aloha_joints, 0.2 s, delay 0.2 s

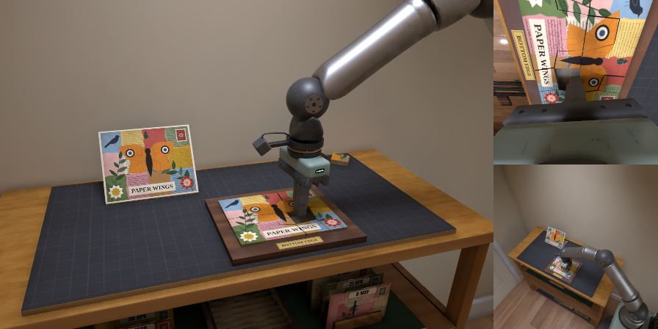R joints 15 42 6 85 -5 53 -14, 619 -114 40, 0 0 -100, 12 -99 0, 0. Torso joints 471. Base. Camera 942 545 449, -28 -87 -40, -95 30 1
[0.266, 0.729, 0.107, 1.492, -0.090, 0.927, -0.250, 0.00, 0.471, 0.000, 0.000, 0.000]

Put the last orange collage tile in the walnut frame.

[0.267, 0.724, 0.107, 1.486, -0.088, 0.939, -0.251, 0.00, 0.471, 0.000, 0.000, 0.000]
